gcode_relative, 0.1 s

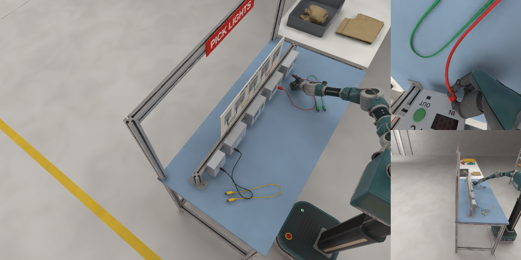R 615 -641 913, 78 -63 -1, 0 2 -100, 0, tips 10 40 122, 28 53 125, 7 45 63, -10 43 56, -22 42 51. Base. Camera 369 608 2252, 36 -36 -86, -80 -59 -9

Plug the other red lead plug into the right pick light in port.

G91 G1 X0.1 Y-0.5 Z-0.4 A-0.2 B0.0 C0.1 S0.0
M100 (thumb) 1.6 -1.2 0.6
